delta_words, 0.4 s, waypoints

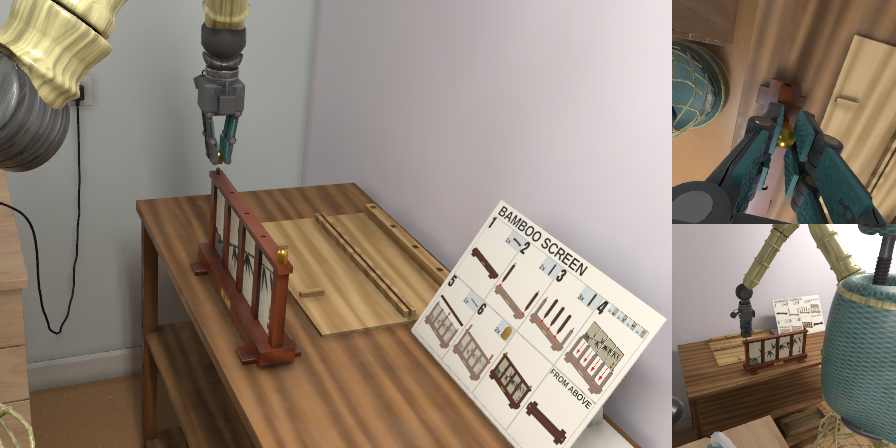R -174 600 1541, 0 100 -1, 92 0 38, 13. Base. Camera 849, 4 43 90, 99 -10 0

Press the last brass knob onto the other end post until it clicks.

R right 1 down 16 tipaway 0 close 13 B500500500
